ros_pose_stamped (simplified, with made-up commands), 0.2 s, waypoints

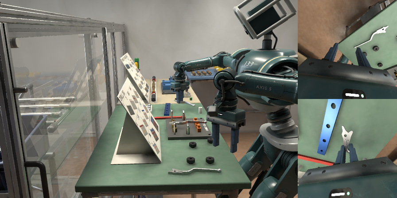R 362 -444 63, 0 -1 -100, -83 -56 0, 12. L 297 402 134, -1 0 -100, 63 -77 0, 56. Base. Camera 505 1224 493, 3 -97 -24, -100 -2 -4
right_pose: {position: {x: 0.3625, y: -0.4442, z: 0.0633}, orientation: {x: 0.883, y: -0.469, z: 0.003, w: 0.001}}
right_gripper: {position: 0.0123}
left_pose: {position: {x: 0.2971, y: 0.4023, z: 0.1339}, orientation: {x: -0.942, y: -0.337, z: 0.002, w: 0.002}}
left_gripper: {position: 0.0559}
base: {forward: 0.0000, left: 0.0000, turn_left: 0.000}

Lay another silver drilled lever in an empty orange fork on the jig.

right_pose: {position: {x: 0.3669, y: -0.3952, z: 0.0883}, orientation: {x: 0.914, y: -0.406, z: 0.003, w: 0.001}}
right_gripper: {position: 0.0000}
left_pose: {position: {x: 0.2972, y: 0.4025, z: 0.1338}, orientation: {x: -0.944, y: -0.331, z: -0.001, w: 0.002}}
base: {forward: -0.0002, left: 0.0006, turn_left: 0.000}
